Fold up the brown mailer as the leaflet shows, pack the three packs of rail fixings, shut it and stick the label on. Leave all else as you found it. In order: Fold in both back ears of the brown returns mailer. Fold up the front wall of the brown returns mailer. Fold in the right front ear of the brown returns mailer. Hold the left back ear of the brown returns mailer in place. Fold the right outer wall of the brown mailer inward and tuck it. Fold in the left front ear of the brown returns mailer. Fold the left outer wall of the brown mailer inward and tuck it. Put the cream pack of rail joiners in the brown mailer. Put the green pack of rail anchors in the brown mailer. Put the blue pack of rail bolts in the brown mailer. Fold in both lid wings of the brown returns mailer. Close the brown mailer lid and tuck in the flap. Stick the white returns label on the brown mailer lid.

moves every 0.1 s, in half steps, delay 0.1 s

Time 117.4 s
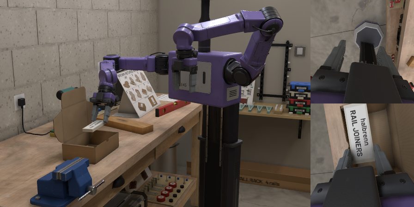C513 R433620676483584449406502534049e439565787 L527576636500600500426500568070e610508643

hold
hold
R500500500499500501500
hold
hold
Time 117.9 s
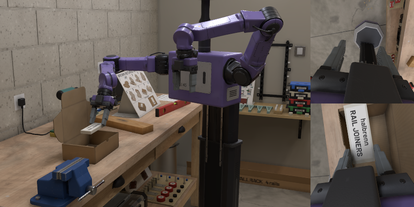C513 R433621675482583448406500533049e439566787 L527576636500600500426500568070e610508643

R500498500
hold
hold
R500496500
R501494501
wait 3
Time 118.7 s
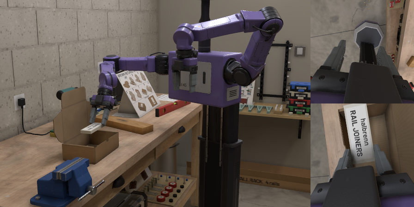C513 R433621675481583448406500533049e439566787 L527576636500600500426500568070e610508643

hold
R496518501
R489540503
R486570506
R486590506
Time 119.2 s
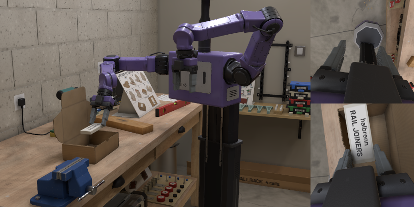C513 R432623675481583448406500533049e439567787 L527576636500600500426500568070e610508643

R490606504e500534492
R494610503e500538486
R497602503e501540487
R500588503e501534487
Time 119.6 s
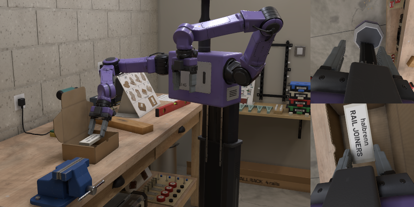C513 R430639676481583448406500533049e439572785 L527576636500600500426500568070e610507643

R501564501e501526490
R501544501e500514492
R501526501
R501514501500500500517
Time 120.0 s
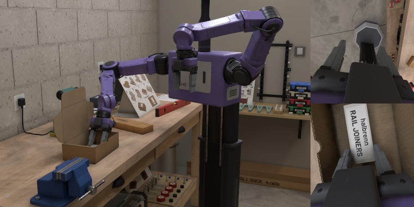C513 R430649676481583448406500533049e439575784 L527576636500600500426500568070e609507643

hold
hold
hold
R500496500
R501478499
